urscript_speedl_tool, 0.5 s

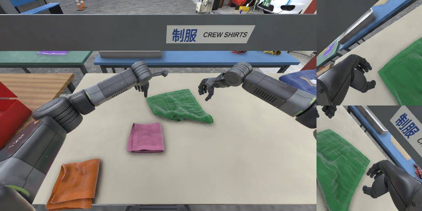R 246 464 479, 0 100 -2, -33 2 94, 34, tips 15 22 124, 21 71 125, 4 72 125, -13 72 122, -28 74 109. L -75 472 514, 0 100 -1, 22 -1 -97, 34, tips 15 -22 124, 21 -71 125, 4 -72 125, -12 -72 121, -28 -75 109. Base. Head 0 45. Camera 1355, 0 75 66, 100 0 0

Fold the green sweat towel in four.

speedl(in_tool([0.015, 0.194, 0.034, 0.03, -0.01, 0.02]), a=5) # right
rq_move(163) # right
set_thumb([0.000, 0.000, 0.000]) # right
set_index([0.000, 0.000, 0.000]) # right
set_middle([0.000, 0.000, 0.000]) # right
set_ring([0.000, 0.000, 0.000]) # right
set_little([0.000, 0.000, 0.000]) # right
speedl(in_tool([0.038, -0.029, 0.040, -0.02, 0.01, -0.25]), a=5) # left
rq_move(162) # left
set_thumb([0.000, 0.000, 0.000]) # left
set_index([0.000, 0.000, 0.000]) # left
set_middle([0.000, 0.000, 0.000]) # left
set_ring([0.000, 0.000, 0.000]) # left
set_little([0.000, 0.000, 0.000]) # left
set_base([0.000, 0.000, 0.000])
set_head([0.00, 0.00])
